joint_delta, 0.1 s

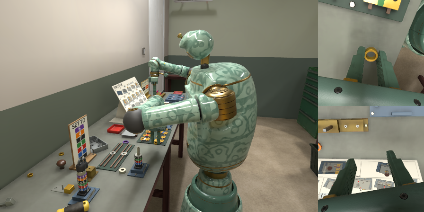R joints 119 103 -92 114 -137 133 -36, 327 -529 198, 0 0 -100, 3 100 0, 50. L joints 89 4 -97 113 110 -105 39, 319 -44 50, -1 0 -100, -97 25 1, 20. Torso joints 265. Base. Camera 319 942 558, -2 -95 -30, -100 2 0

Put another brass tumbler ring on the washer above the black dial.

R500500500500500500501500 L572519536529590485509480 B500500500
